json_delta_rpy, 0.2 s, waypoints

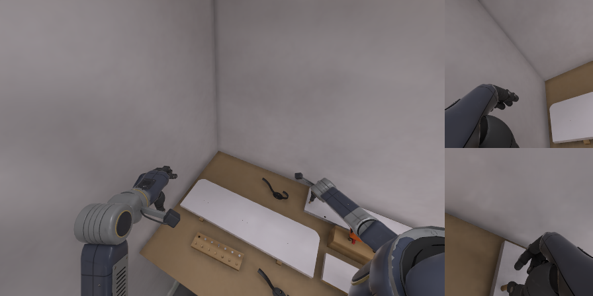R 478 -529 916, 0 1 -100, 58 -82 0, 9, tips 14 30 125, 15 64 125, 6 44 74, -10 40 66, -22 39 59. L 435 83 1215, 24 -9 -97, -91 33 -26, 96, tips 15 12 123, 21 -106 124, 4 -106 125, -13 -107 122, -28 -104 102. Base. Camera 112 -17 1708, 69 -14 -71, -20 -98 0

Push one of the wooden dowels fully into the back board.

{"right": {"position": {"x": -2.4, "y": 0.5, "z": -13.4}, "rotation": {"roll": 0.0, "pitch": 0.0, "yaw": -0.1}, "grip": 0.09, "thumb": {"thumb_x": 0.5, "thumb_y": 0.0, "thumb_z": 0.2}, "index": {"index_x": -0.3, "index_y": -0.5, "index_z": 0.0}, "middle": {"middle_x": -0.1, "middle_y": 0.1, "middle_z": 0.2}, "ring": {"ring_x": 0.0, "ring_y": -0.1, "ring_z": 0.0}, "little": {"little_x": 0.2, "little_y": 0.0, "little_z": 0.0}}, "left": {"position": {"x": -0.6, "y": 0.7, "z": 0.2}}, "base": {"forward": 0.1, "left": 0.0, "turn_left": 0.0}}
